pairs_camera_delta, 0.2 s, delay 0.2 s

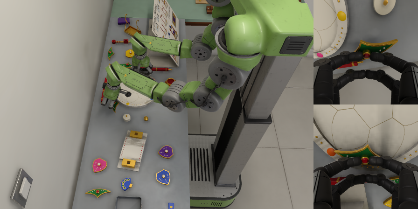R -82 -174 1641, 2 53 85, -99 -11 8, 10, tips 18 -13 130, 18 12 130, -18 6 128, -18 -6 128. L -234 -13 1477, -23 51 83, -30 78 -55, 10, tips 18 14 130, 18 -12 130, -18 -6 128, -18 6 128. Base. Camera 1269, 0 -58 -82

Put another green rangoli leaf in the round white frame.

R: position x=+1 y=+5 z=+10 rotation rx=+0.0 ry=+0.0 rz=+0.1 grip=-10 thumb thumb_x=+0 thumb_y=+1 thumb_z=-1 index index_x=+0 index_y=-2 index_z=-1 middle middle_x=+0 middle_y=-1 middle_z=-1 ring ring_x=+0 ring_y=+1 ring_z=-1 | L: position x=+0 y=+0 z=+0 grip=-10 thumb thumb_x=+0 thumb_y=-5 thumb_z=-3 index index_x=+0 index_y=+9 index_z=-4 middle middle_x=+0 middle_y=+3 middle_z=-1 ring ring_x=+0 ring_y=-3 ring_z=-1 | base forward=+0 left=+0 turn_left=+0.0
